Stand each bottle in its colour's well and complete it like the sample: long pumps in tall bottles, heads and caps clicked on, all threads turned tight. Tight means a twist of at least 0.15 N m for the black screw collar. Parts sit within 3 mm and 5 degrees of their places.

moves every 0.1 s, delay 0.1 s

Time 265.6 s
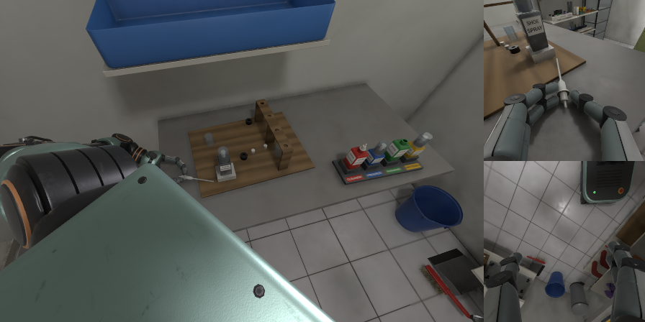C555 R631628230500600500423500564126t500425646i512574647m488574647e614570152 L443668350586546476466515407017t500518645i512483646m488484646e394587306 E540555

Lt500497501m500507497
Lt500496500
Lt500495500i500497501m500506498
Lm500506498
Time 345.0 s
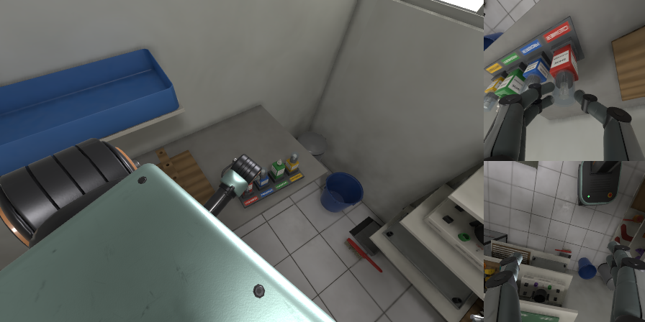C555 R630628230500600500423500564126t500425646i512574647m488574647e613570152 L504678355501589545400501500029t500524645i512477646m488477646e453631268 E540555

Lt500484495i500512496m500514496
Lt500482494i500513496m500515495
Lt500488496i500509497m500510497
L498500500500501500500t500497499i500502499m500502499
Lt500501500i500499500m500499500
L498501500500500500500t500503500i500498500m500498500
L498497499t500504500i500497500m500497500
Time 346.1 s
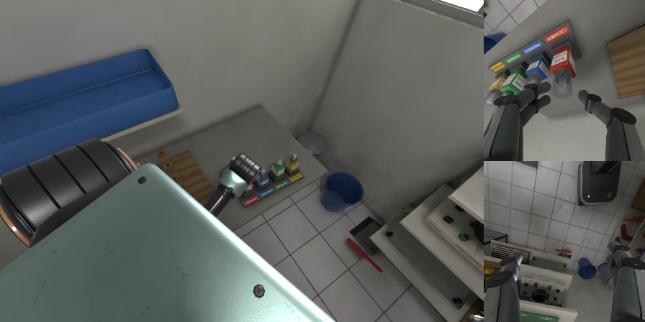C555 R630627230500600500423500564126t500425646i512574647m488574647e613570152 L504673353501590545400502500041t500530645i512472646m488471646e452631266 E540555

L461491483503486498500
L446497484504482500500
L440502487505481502500
L437505489504481504500
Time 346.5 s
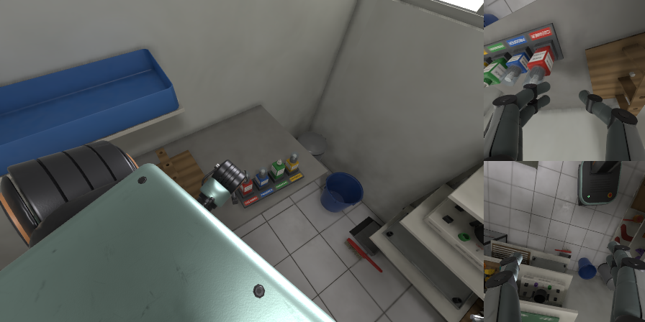C555 R630628230500600500423500564126t500425646i512574647m488574647e613570152 L489668346495588547402505481043t500531645i512471646m488470646e440628259 E540555

L439506490504481504500
L439507490503481504500
L440507490503482504500
L439508491502482503500
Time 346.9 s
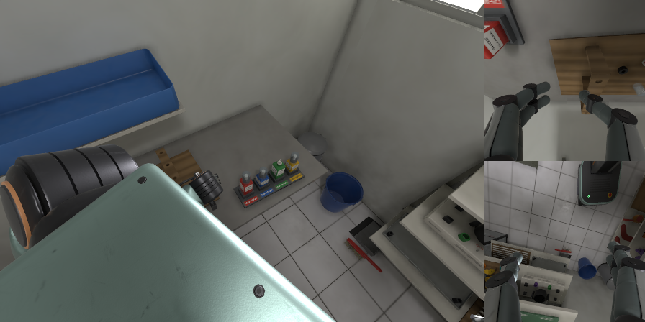C555 R631627230500600500423500564126t500425646i512574647m488574647e613571152 L464671341477584549410502456044t500531645i512471646m488470646e417619260 E540555

L439509491500482502500
L439511493499481500500
L442515495497481497500
L446520497495482495500
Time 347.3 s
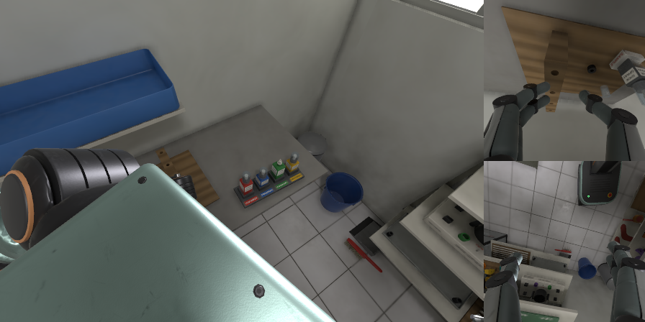C555 R631627230500600500423500564126t500425646i512574647m488574647e614571152 L436676337462583540427500432044t500531645i512471646m488470646e395601275 E540555

L452527501492484491500
L456533503490485488500
L461535504488486485500
L467533505488487483500
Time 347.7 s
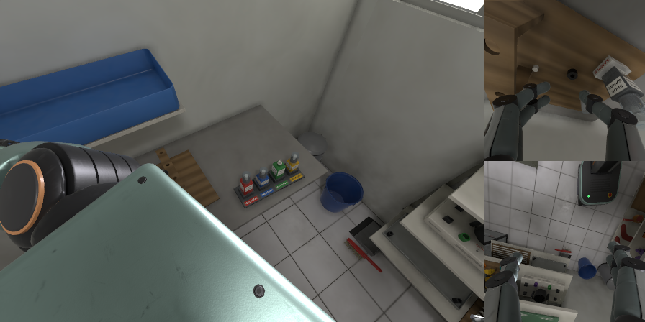C555 R631627230500600500423500564126t500425646i512574647m488574647e614571152 L418686337466591524442500419044t500531645i512471646m488470646e387578298 E540555

L472530505489489481500
L477525504492491482500
L483519503495493484500
L487515502497495487500
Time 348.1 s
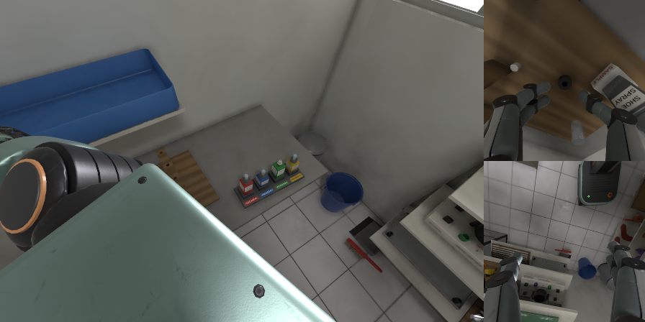C555 R631627230500600500423500564126t500425646i512574647m488574647e614571152 L406699338486599506456499410044t500531645i512471646m488470646e387574303 E540555

L492511501499497491500
L496510499500498494500
L499506499500499497500
hold
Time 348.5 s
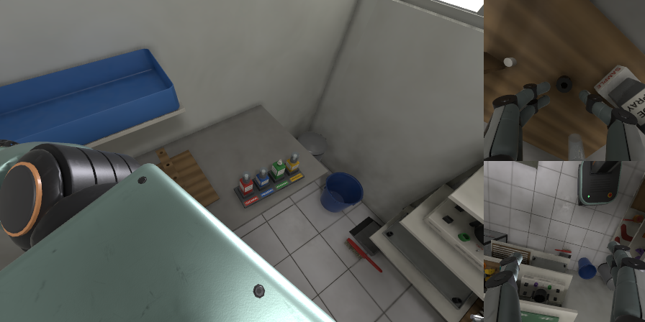C555 R631627230500600500423500564126t500425646i512574647m488574647e614571152 L403705339501600503461503408044t500531645i512471646m488470646e387579298 E540555

L500500499
hold
L500501499t500496500i500503500m500504500
L501507498i500502500m500503500
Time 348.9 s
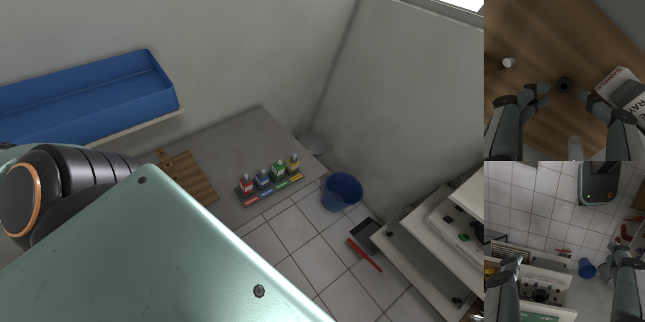C555 R631627230500600500423500564126t500425646i512574647m488574647e614571152 L403706339501600503461503408044t500531645i512471646m488470646e388580298 E540555

L502514497t500497500i500502500
L502517498t500496499i500503500m500503500
L500515499t500490498i500508499m500507499
L500509499t500498500i500501500m500501500
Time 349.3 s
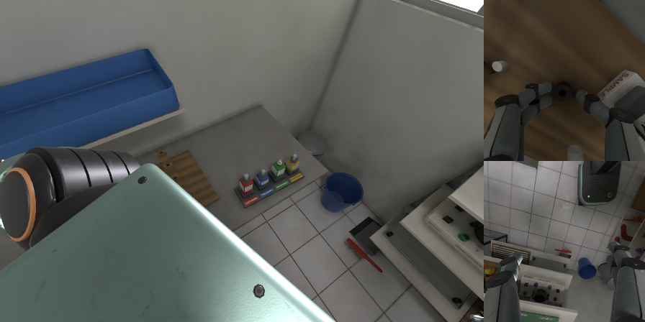C555 R631627230500600500423500564126t500425646i512574647m488574647e614571152 L404711339501600503461503408035t500526645i512474646m488474646e389587293 E540555

Lt500503501
Li500497501m500497501
hold
hold
hold
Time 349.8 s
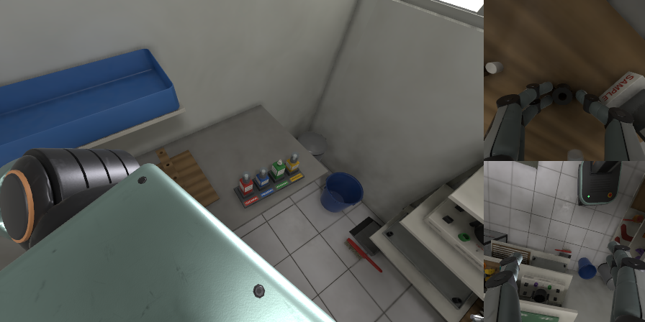C555 R631627230500600500423500564126t500425646i512574647m488574647e614571152 L403713338501600503461503408035t500527645i512474647m488474647e391590292 E540555

hold
L501499499
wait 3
Lt500492500i500509500m500509500
Lt500488500i500512500m500513500
Lt500496500i500502500m500502500
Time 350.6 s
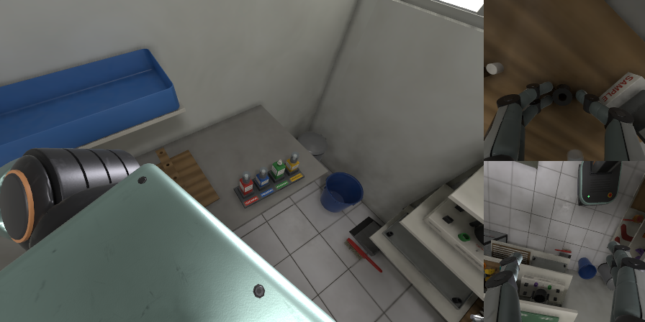C555 R631627230500600500423500564126t500425646i512574647m488574647e614571152 L404713338501600503461503408032t500525646i512476647m488476647e391590291 E540555

Lt500495498i500503498m500504498
Lt500489495i500507497m500509496
Lt500485494i500512496m500514495
L500493500499500501500t500486494
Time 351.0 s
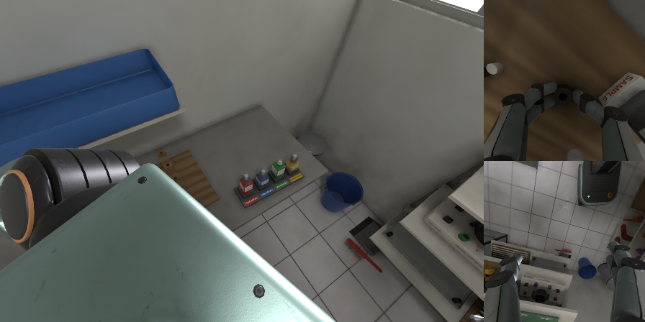C555 R631627230500600500423500564126t500425646i512574647m488574647e614571152 L404713338501600503461503408022t500520645i512481646m488480647e391590292 E540555

L502481500498500505500t500485494i500511496
L508469500496500511500
L516460500494500518500
L522457501494499521500
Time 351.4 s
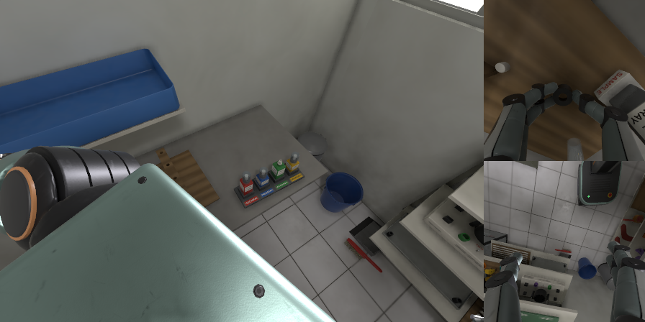C555 R631627230500600500423500564126t500425646i512574647m488574647e614571152 L405706338494600500461498408020t500519645i512482646m488481646e389583297 E540555

L524457502496499521500
L528458503498499519500
L531461504499500516500
L537465507501500512500
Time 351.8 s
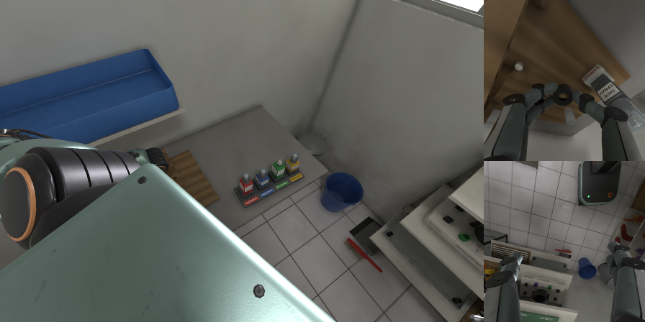C555 R631627230500600500423500564126t500425646i512574647m488574647e613571152 L414688339466594494465481408020t500519645i512482646m488481646e390579305 E540555

L546469511502502508500
L552476515503503504500
L555484517504504499500
L558491519505504496500
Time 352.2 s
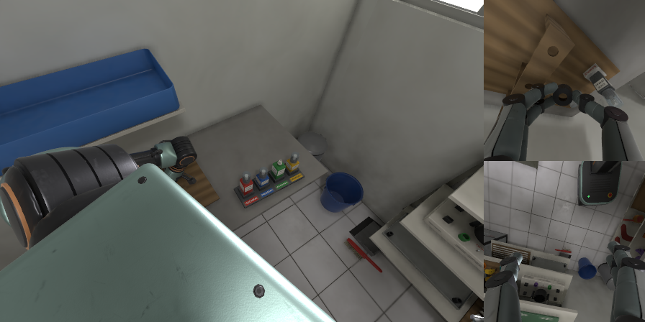C555 R631627230500600500423500564126t500425646i512574647m488574647e614571152 L432676344454589498465480408020t500519645i512482646m488481646e399598300 E540555

L557495519505504494500
L556496520505504492500
L556497521505503491500
L554497520504502491500
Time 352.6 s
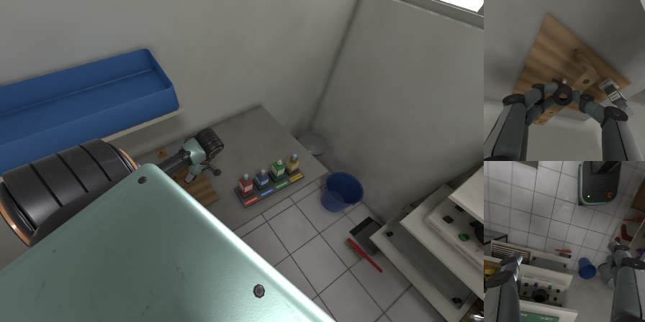C555 R631627230500600500423500564126t500425646i512574647m488574647e613571152 L453673352460592505460488409020t500519645i512482646m488481646e419618296 E540555

L556496520503501490500
L555494519501501491500
L557493518500500491500
L555493516499499492500
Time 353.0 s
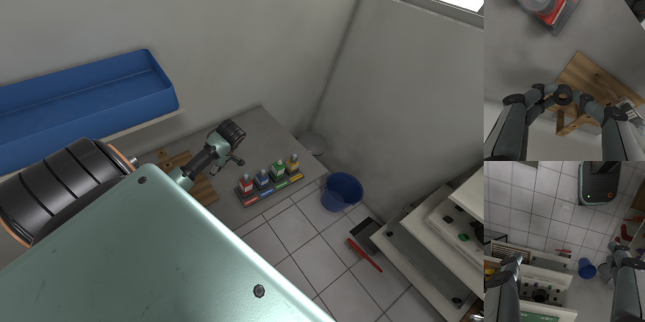C555 R631627230500600500423500564126t500425646i512574647m488574647e613570152 L480671362474596510457498410020t500519645i512482646m488481646e441626298 E540555

L556492516499499491500
L557493515499499491500
L557494514499498492500
L557496513499498492500
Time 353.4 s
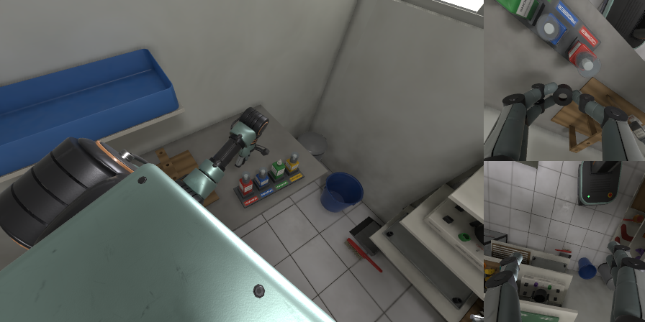C555 R630628230500600500423500564126t500425646i512574647m488574647e613570152 L500669368484598508458501409020t500519645i512482646m488481646e462626303 E540555

L557498512498498492500
L555501510498498492500
L550505509499498493500
L540509507499498494500
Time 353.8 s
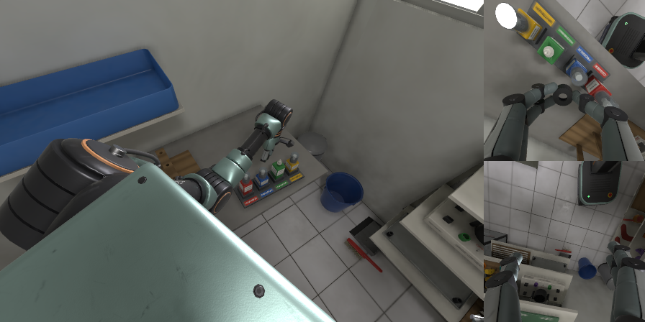C555 R630628230500600500423500564126t500425646i512574647m488574647e613570152 L528668374496600505461503408020t500519645i512482646m488481646e481619309 E540555

L526512504499498496500
L511510502
L503505501
hold
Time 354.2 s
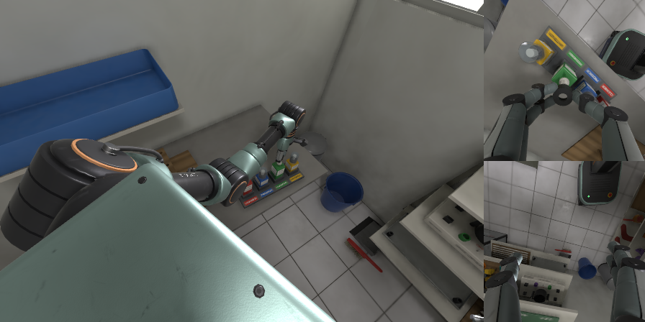C555 R630628230500600500423500564126t500425646i512574647m488574647e613570152 L540673376501600503464503407020t500519645i512482646m488481646e489614312 E540555

hold
hold
hold
hold
L497499500
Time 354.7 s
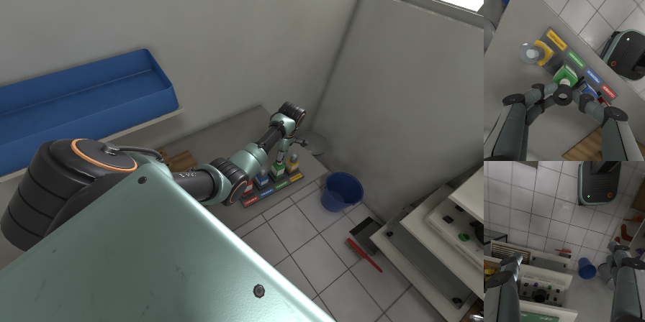C555 R630628230500600500423500564126t500425646i512574647m488574647e613570152 L541673376501600503464503407020t500519645i512482646m488481646e489614313 E540555

hold
hold
hold
L499500499
L501501498
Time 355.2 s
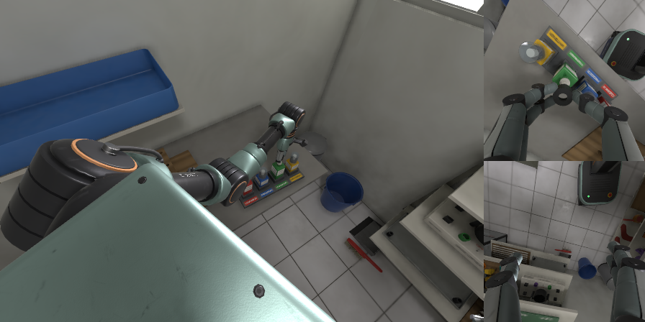C555 R630628230500600500423500564126t500425646i512574647m488574647e613570152 L541673376501600503464504407020t500519645i512482646m488481646e489614312 E540555

L502503497499500500500
L501504498
L499504499
L499505500
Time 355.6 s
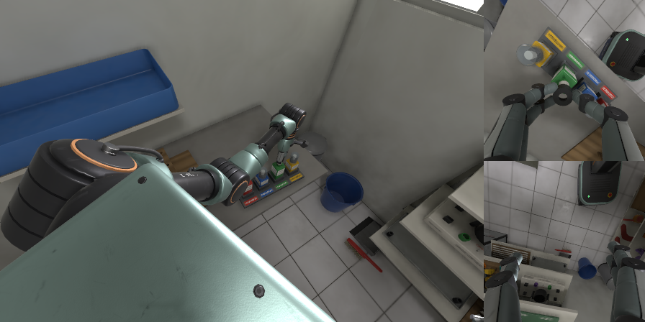C555 R630628230500600500423500564126t500425646i512574647m488574647e613570152 L541674375501600503464503407020t500519645i512482646m488481646e490613312 E540555

L499505500
L499505500
L498504499
L498505499
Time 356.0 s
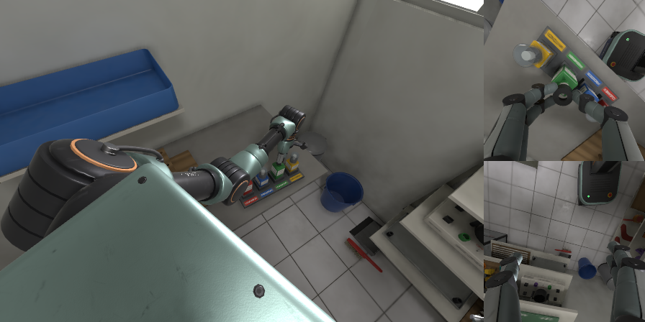C555 R630628230500600500423500564126t500425646i512574647m488574647e613570152 L541677375501600502464503407020t500519645i512482646m488481646e490613313 E540555

L499505500
L499505500
L499505500
L498505499
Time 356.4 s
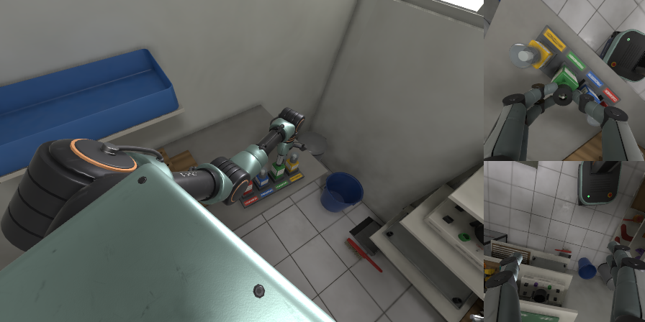C555 R630628230500600500423500564126t500425646i512574647m488574647e613570152 L542679376501600502464503407020t500519645i512482646m488481646e490613313 E540555

L498505499
L498505499
L499505500i500510497m500514495
L499504500
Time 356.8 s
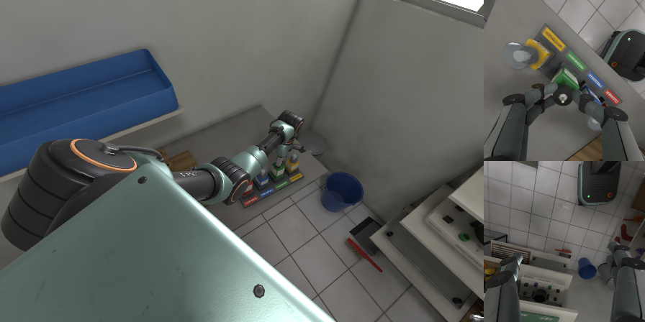C555 R630628230500600500423500564126t500425646i512574647m488574647e613570152 L541682375501600502464503407020t500519645i512482646m488481646e490613313 E540555

L499499500
L498499499
hold
hold
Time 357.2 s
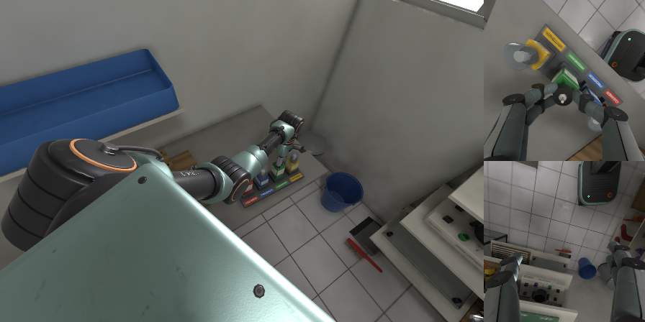C555 R630628230500600500423500564126t500425646i512574647m488574647e613570152 L542682376501600503464503407020t500519645i512482646m488481646e491613313 E540555

hold
hold
hold
L498500500500522500500
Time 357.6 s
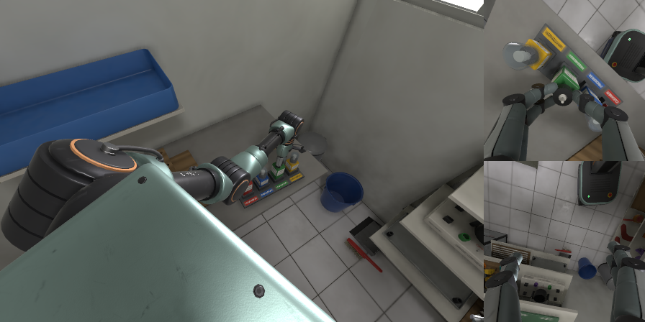C555 R630628230500600500423500564126t500425646i512574647m488574647e613570152 L542682375501600502464503407020t500519645i512482646m488481646e490613313 E540555

L497500500500545500500
L496500500500557500500
L496500500500557499500
L497500500501556500500
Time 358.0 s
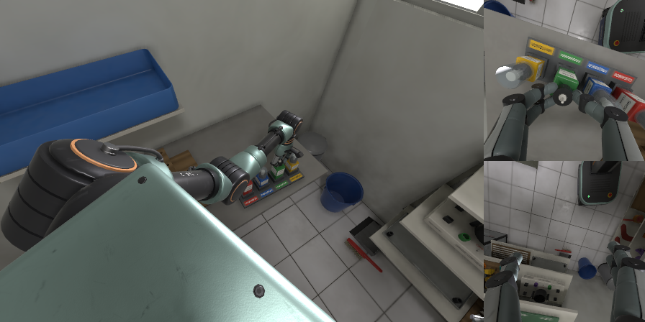C555 R630628230500600500423500564126t500425646i512574647m488574647e613570152 L541682375502600502423503437020t500519645i512482646m488481646e490613313 E540555

L497500501501557500500
L497500501500556500500
L497500501500556500500
L498500501500556500500
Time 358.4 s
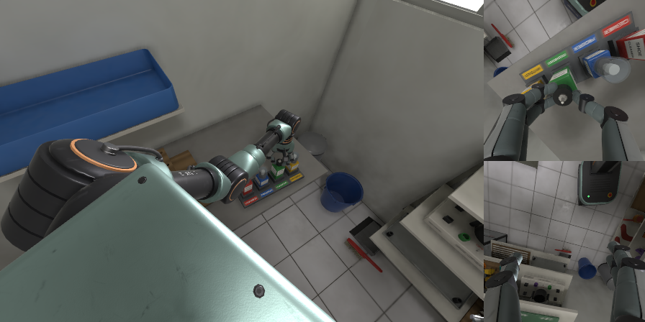C555 R630628230500600500423500564126t500425646i512574647m488574647e613570152 L541682376503600500400503503020t500519645i512482646m488481646e489613314 E540555

L498500502500557500500
L498500502501557500500
L498500501501556500500
L499500501500557500500
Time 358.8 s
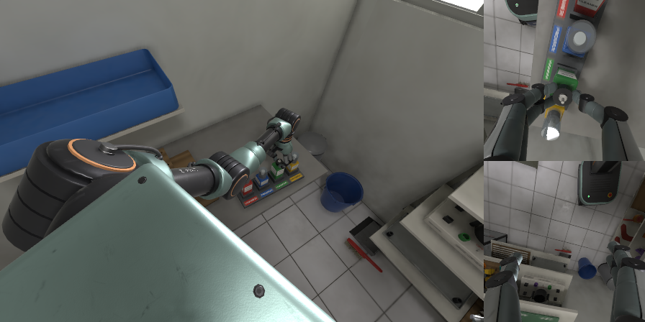C555 R630628230500600500423500564126t500425646i512574647m488574647e613570152 L540682376502600498440503580020t500519645i512482646m488481646e490611316 E540555

L499500502500557500500
L500500502501557500500
L500500501501553500500
L500500500500534500500
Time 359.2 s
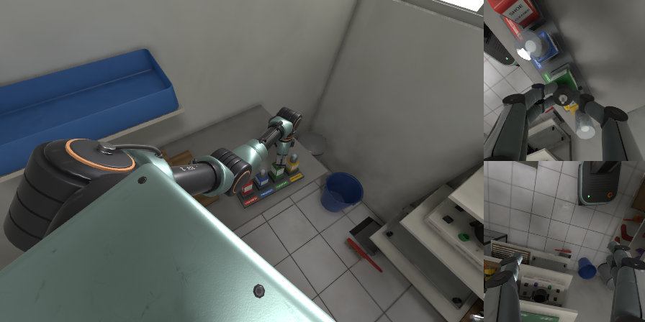C555 R630628230500600500423500564126t500425646i512574647m488574647e613570152 L540682377500600497507503600020t500519645i512482646m488481646e491609317 E540555

L499500500500513500500
hold
hold
L498500499500500500500t500488496i500508498m500511497
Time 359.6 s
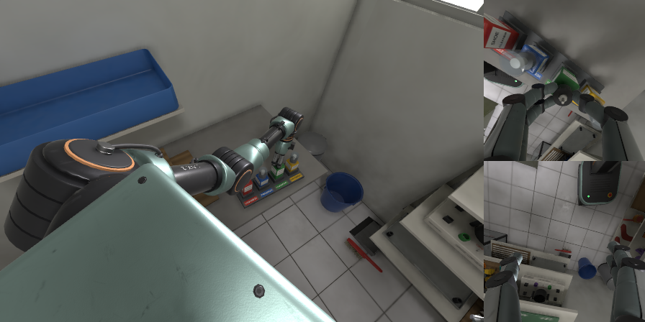C555 R630628230500600500423500564126t500425646i512574647m488574647e613570152 L541682377499600498546503589020t500519645i512482646m488481646e492609318 E540555

L498500499500501500500t500496499i500503499m500504499
Lt500501500i500499500m500499500
L498500500500495500500t500502500i500498500m500498500
L497500500500476500500t500503500i500497500m500497500
